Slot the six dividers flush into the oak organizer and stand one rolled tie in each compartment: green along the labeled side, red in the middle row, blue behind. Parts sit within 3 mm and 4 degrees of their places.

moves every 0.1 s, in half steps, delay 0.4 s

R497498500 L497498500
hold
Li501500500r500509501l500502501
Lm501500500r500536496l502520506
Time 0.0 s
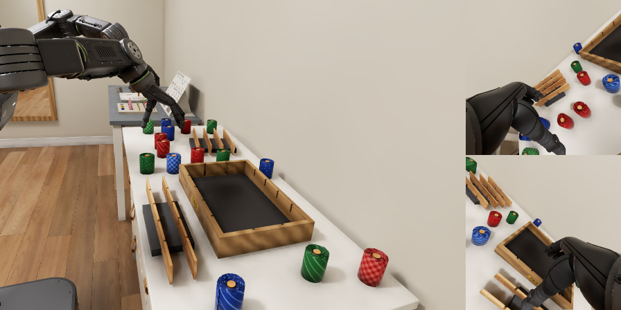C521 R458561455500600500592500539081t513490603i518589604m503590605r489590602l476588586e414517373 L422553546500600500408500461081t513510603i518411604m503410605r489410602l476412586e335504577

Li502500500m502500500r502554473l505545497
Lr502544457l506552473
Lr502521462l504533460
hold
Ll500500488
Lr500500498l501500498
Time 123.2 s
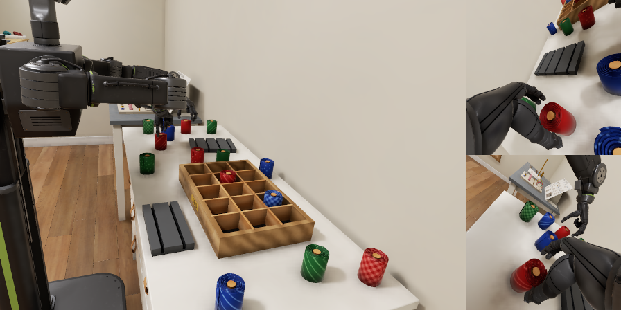C521 R434603562500600500508500600066t513500605i520579606m505579605r492534555l482533550e460542470 L453603626500600500409500540066t512501605i520422606m505422605r492467556l483467550e370547599

Rt500499500i500499500m500500499 Lt500490500i500505500m500505500r500500499l500500499
Rm500501500 Lt500504499i500499499m500497500r500500501l500500501
Ri500501500 Lm500498500
Rt500503500i500496500m500495501 Lt500504500i500502500m500505500
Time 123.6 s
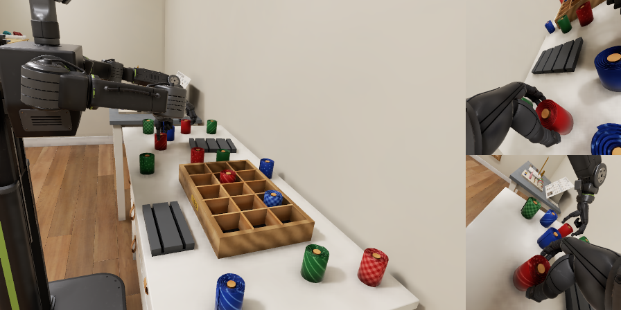C521 R434606562500600500508500600059t513504605i520576606m505575605r492534555l482533550e460548469 L453606626500600500409500541054t513493605i520425606m505427605r492467555l482467549e371548598

Rm500495500 Lt500501500i500506500m500505500
Rm500495500 Lm500505500
Rt500504500i500496500m500495500 Li500505500m500505500
Ri500496500m500495500 Li500505500m500505500
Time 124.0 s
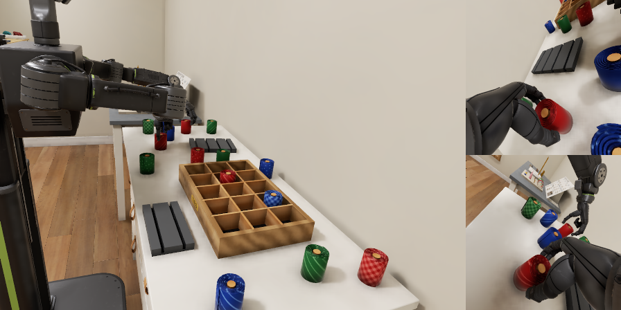C521 R435606562500600500508500600059t513504605i520575606m505576605r492534555l482533550e460548469 L453606626500600500409500541058t513495604i520425605m505425605r492467555l482467550e371548598

Rt500504500i500496500m500495500 Li500505500m500505500
Rt500509499m500496499 Li500505500m500505500
Rt501520497i499492499m500492498r500500498l500500498 Lt500493500i500502500m500502499
Rt502528494i499488498m500488496l501500498 Lt501481499i500505499m500505498r500500498l500500498
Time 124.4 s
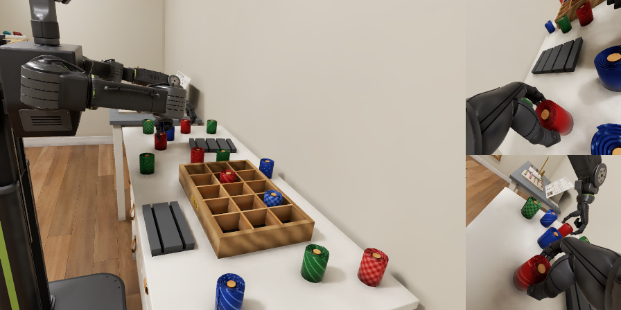C521 R435606562500600500508500600050t513507605i520570606m505569605r492534555l482533550e460548469 L453606625500600500409500541051t513495604i520431605m505432605r492467556l482467550e371548598

Rt502526495i499487498r500500497 Lt502470496i499510498m500509497
R500484497t502528494i499484498m500485496l501500498e500502500 L497484497t502471496i499513498m500512497r500500497
R500462497r500500498e502502499 L499458496t502471495i498516498m500515496l501500498
R499430496i498485498r500500498l500500498e503500497 L499426496r500500498
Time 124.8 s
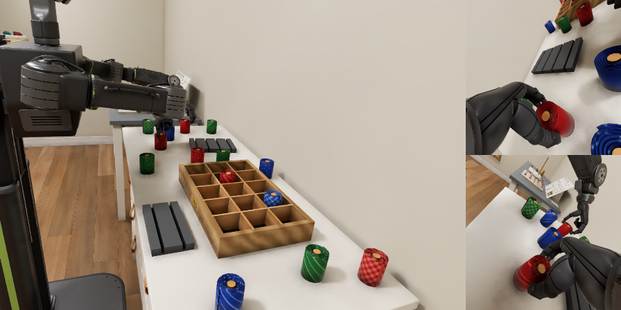C521 R435606562500600500508500600046t513510604i520569605m505568605r492534554l482533549e460548469 L453606626500600500409500541048t513495604i520434605m505435605r492467555l482467550e371548598

R499402493500502500500e508480494 L501394492r500500498l501500498
R511390478500504500500r500500498l500500498 L507384471i499515497r500500498l500500498
R530394455500506500500 L518394439
R552418427500508500500 L531422405r500500498l500500498
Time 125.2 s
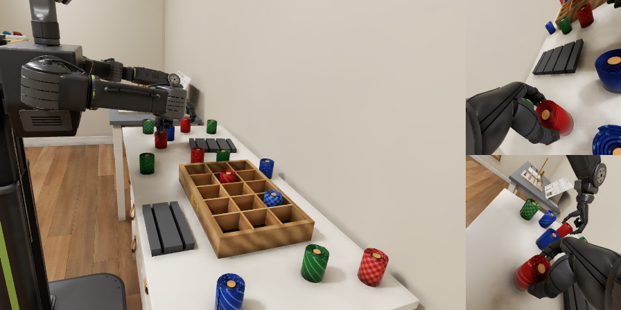C521 R435602562500600500508500600046t513510605i521568605m506567605r492533551l483533546e460548468 L453601625500600500409500541046t513493605i520434606m505435605r492467552l483467547e370546599

R568450403500508500500r500501498l500501498 L541454379
R578476387500510500500 L545478363e507492499
R582492382498510501500 L546490357m499513496r500499499l500499499e517492499
R583496381498510501500 L545496355
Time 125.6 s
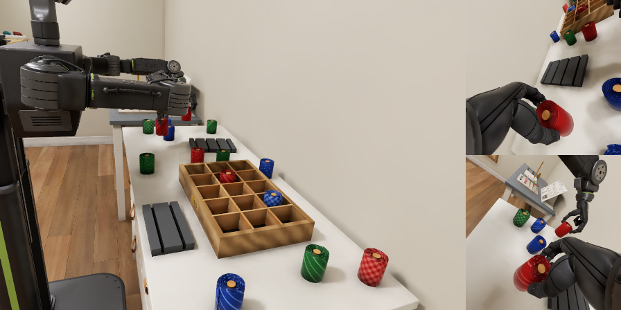C521 R437587558500600500510500599046t513510605i520568605m506567605r492533549l482533545e463544466 L455586620500600500409500541046t513493605i520434606m505436605r492467550l482467545e368542599

R583500381497510500500r499501499l500501500 L546498357499500498500
R583500381499510498500 L548498356r499499499l500499499
R583500381497510500500 L548498356
R583500381498508501500 L546498354
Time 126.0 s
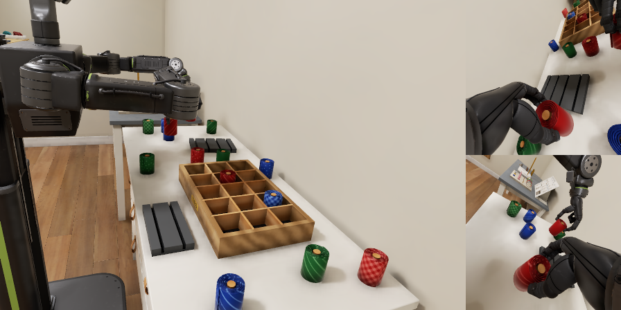C521 R451583539500600501516499599046t513510605i520568605m506567605r492534548l482534543e472542444 L463583597500600501409499541046t513493605i520434605m505436605r492466549l482466544e369540600

R585500379498508501500 L548498356
R585500379500510500500 L546498357t502471494r500499499e581496476
R585500379500510500500 L546498357
R583500381500510500500 L546496357
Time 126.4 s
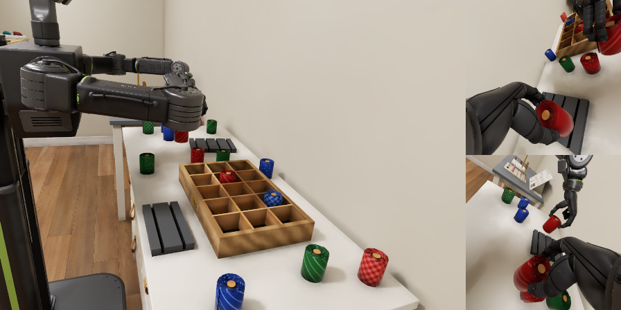C521 R463582523500600501521499598046t513510605i520568605m506567605r491535547l482535543e475542429 L470583577500600501409499541046t513493605i520434605m505436605r491465548l482465543e375540599

R583500381498510501500 L546498357500498500500
R582500382497510500500 L546498357
R582498382499510498500 L548498356e599500438
R582498382499510498500 L546496357499500498500e598498428
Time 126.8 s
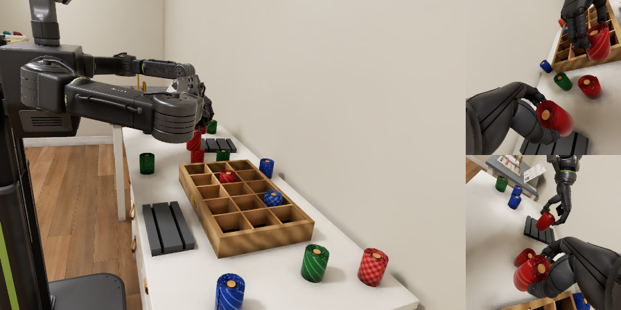C521 R479582502500600501526499597046t513510605i520568605m506567605r491535547l482535543e472543404 L479583551500600501409499541046t513493605i520434605m505436605r491465547l482465543e391540594

R582498382500510500500 L546496357e598496421
R583500383500510500500e465494441 L546498357e595498410
R582500385500510500500 L544500358e588500405
R581500388499510498500 L545500363e583502396
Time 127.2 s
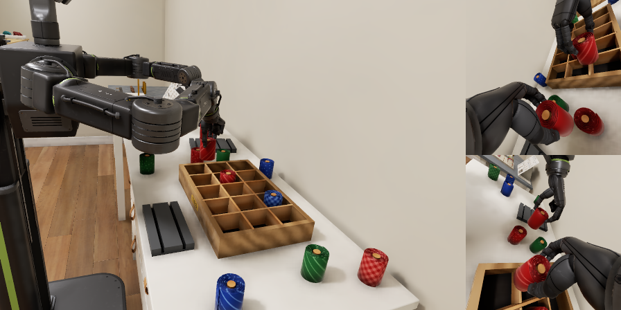C521 R493583483500600501531499595046t513510605i520568605m506567605r491535547l482535543e466542389 L487583529499600501408499540046t513493604i520434605m505436605r491465547l482465543e407540584

R575508393499510498500 L542506368e575504393
R560520412 L534520390e558510406
R540534442499506498500 L522536425
R520536468 L511540460
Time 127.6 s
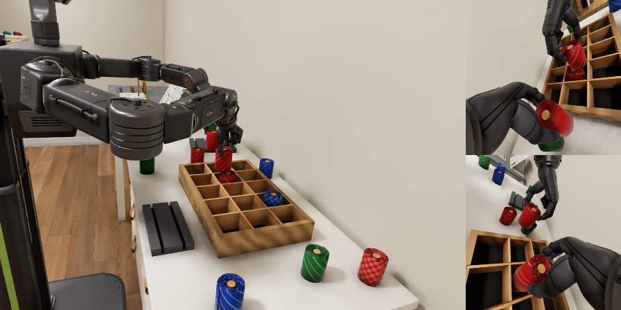C521 R505583467500600501536499593046t513510605i520568605m506567605r491535547l482535543e461542381 L494583508499600500408499540046t513493604i520434605m505436605r491465547l482465543e419539574

R507526489
L499512498
hold
hold
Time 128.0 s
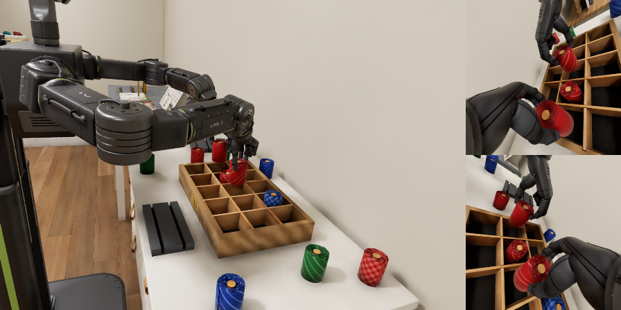C521 R515587453500600501539499592046t513510605i520568605m506567605r491535547l482535543e458542376 L500586491499600501408499540046t513493604i520434605m505436605r491465547l482465543e429540559

hold
hold
hold
L495498504
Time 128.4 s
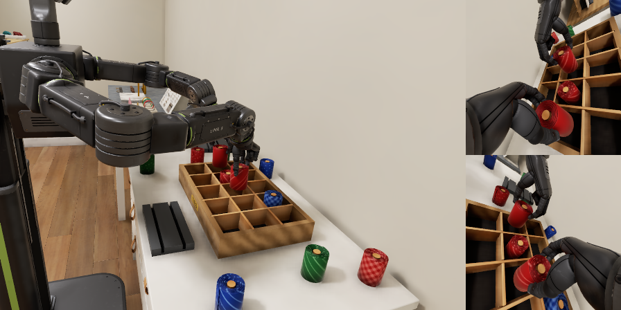C521 R516589452500600500540499592046t513510605i520568605m506567605r491535547l482535543e457543376 L501589490500600500408500540046t513493604i520434605m505436605r491465547l482465543e430542557

R495496504 L495500507
R494496505
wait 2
R497498503
hold
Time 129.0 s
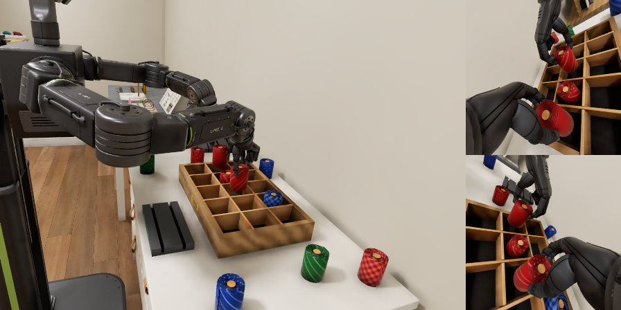C521 R515589453500600500540500592046t513510605i520568605m506567605r491535547l482535543e457543376 L501589491500600500408500540046t513493604i520434605m505436605r491465547l482465543e429543557

hold
R498518501 L500516500
R500538503 L503536500
R501554502 L502554499
R501558502500500500500 L502560499
R497554500 L500554500
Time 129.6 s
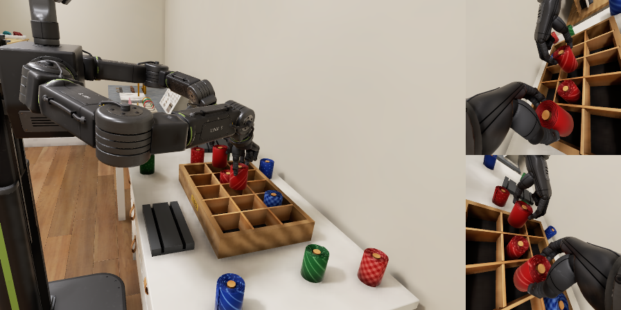C521 R515589453500600500540500592046t513510605i520568605m506567605r491535547l482535543e457543376 L501589491500600500408500540046t513493604i520434605m505436605r491465547l482465543e429543558

R496546501 L498546501i498515497m501513497r500499500
R496534501 L496534501
R496524501 L496522501
L496512501
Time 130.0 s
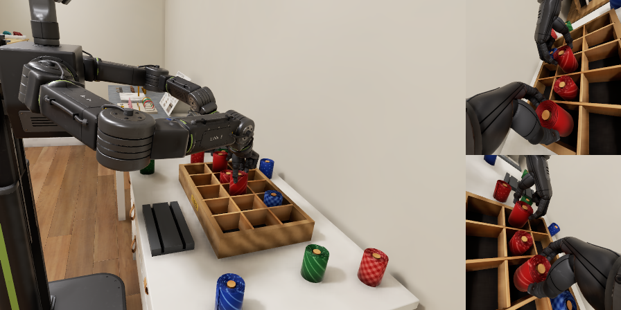C521 R516598453500600500540500592046t513510605i520568605m506567605r491535547l482535543e458547377 L501598491500600500408500540046t513493604i520434605m505436605r491465547l482465543e429548556

hold
hold
hold
Rt501515498i499492499m500493499 Lt501485499i499508499m500507499
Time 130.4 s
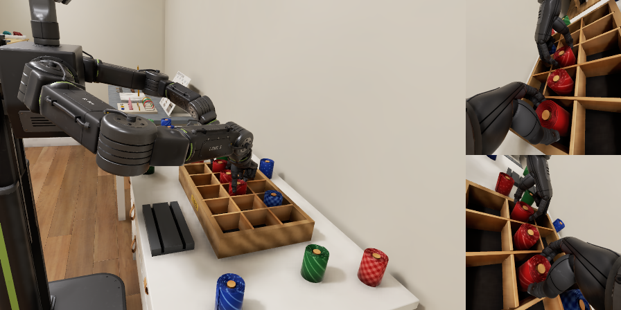C521 R516603453500600500540500592046t513510605i520568605m506567605r491535547l482535543e458548377 L501603491500600500408500540046t513493604i520434605m506435605r492464547l482465543e429551556

R498498501t501500500i500499500m500499500 L497496503t500501500i500501500m500501500
Rt500499500i500501500m500501500 Li500499500m500499500
Rt500499500i500502500m500502500 Lt500501500i500498500m500498500
Rt500499500i500502500m500502500 Lt500501500i500497500m500497500
R496496501t500498500i500503500m500503500 Lt500502500i500497500m500497500
Rt500492500i500508500m500508500r500499503l500500501 Lt500506500i500492500m500491500r500502502l500500502
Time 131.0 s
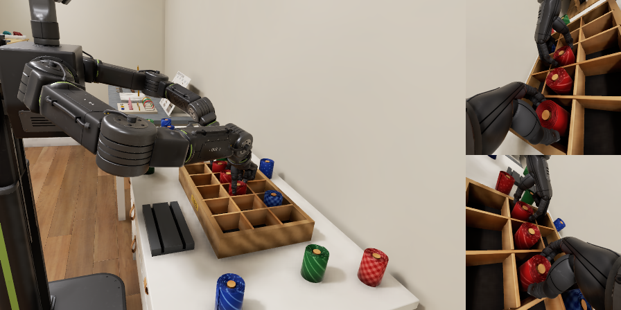C521 R516604453500600500540500592047t513508605i520569605m506568605r491535547l482535543e458548377 L501604491500600500408500540047t513494605i520434606m506435606r492464547l482465543e429551555

Rm500508500l501498503 Li500491500m500489500r500502503l500501503
Rt500495500i499505500r500499506l501498504 Lt500503500r500502506l500502505
R498494501t500498500i499502500m500503500l500499502 L497494500i500496500
R498482501t500496500i499504500m500505500l500500501 L498472501t500503500i500495500m499492499l500500503e506480498
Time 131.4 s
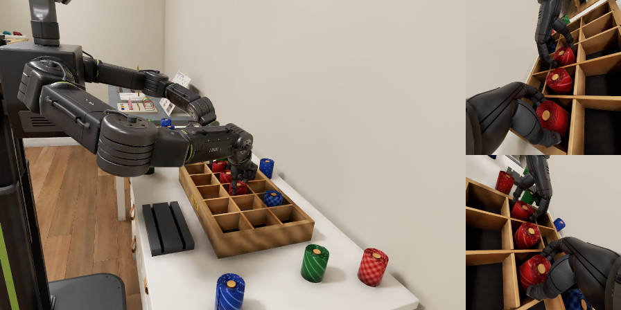C521 R516604453500600500540500592053t513506605i521572605m506571605r491535547l482535543e458548377 L501603491500600500408500540054t513497604i520430606m506431606r492464547l482465543e429551556

R498466501500498500500i500504500r500500502l500500501 L495446507m499491499r500500502l501500501
R493446503500494500500r500500502 L481426531m499495499r500500502l501500501
R484434508500490500500l500500501 L465422559m500499500l500500501
R464436522500482500500l500500501 L448442591m500502500l500500501
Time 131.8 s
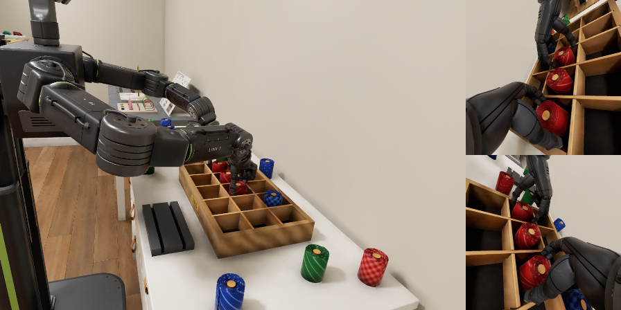C521 R516603453500600500540500592067t513499605i520579605m506579605r491534553l482533547e458548377 L501603491500600500408500540067t513501604i520421606m506422606r492466553l482467548e429550556

R442446534500476500500l500500501 L436466614l500500501e433480601
R426466545500472500500l500500501e503486500 L429486628e418488605
R417480550500470500500l500500501 L424496631e409494600
R414492552500470500500 L424500631e401498594
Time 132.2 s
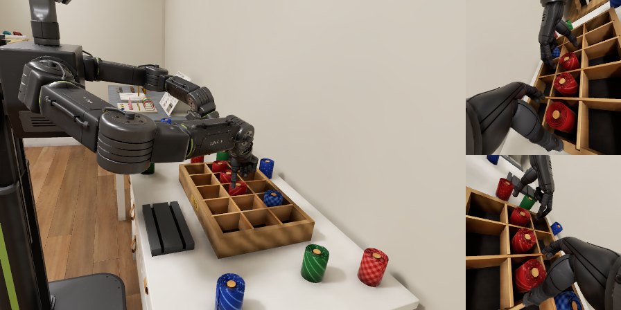C521 R515595454500600500537499593074t513496605i520583605m506582605r491534555l482533548e457546377 L499593496500600500408500540075t512504604i520418606m505416605r492466555l482467549e425544564

R411496552500470500500l501500501 L424500631e391498588
R409500553498470501500 L425500633e387496579
R409498553500470503500 L425500633e386490569
R409498553500470503500 L425500633
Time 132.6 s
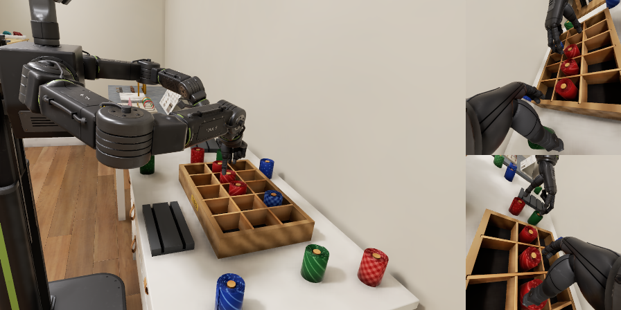C521 R503590461501600500522499597074t513496605i520583605m506582605r491534555l482533549e458543376 L488590516501600500408501540074t512504604i520418606m505417605r492466555l482467550e411543581

R409500553501470502500 L425500633
R410498555500470500500 L424498631
R411500552500470500500 L424500631
R411500552500470500500 L424500631
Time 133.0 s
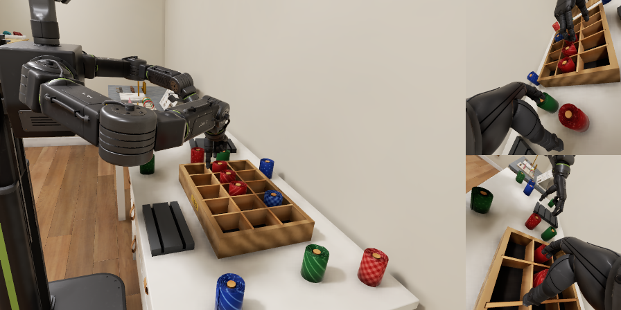C521 R489590469500600500506500600074t513496605i520583605m506582605r491534555l482533550e459544379 L476590537501600500408500540074t512504604i520418606m505417605r492466555l482467550e393541593

R411500552501470502500 L425500633
R411498552501470502500 L425498633e401490508
R411498552501470502500 L425500630e410486504
R411498552500470500500 L425498630
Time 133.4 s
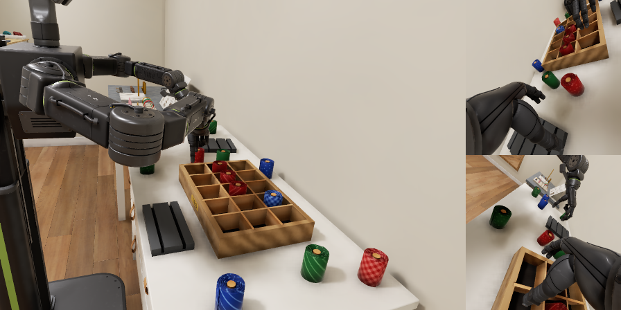C521 R477590477501600500491500600074t513496605i520583605m506582605r491534555l482533550e462545382 L466590555500600500408500540074t512504604i520418606m505417605r492466555l482467550e378541598

R412500551500470500500 L427498629
R412500551500470500500 L427498629
R412500551501470502500 L427498629
R412504551501470502500e523510576 L427498629
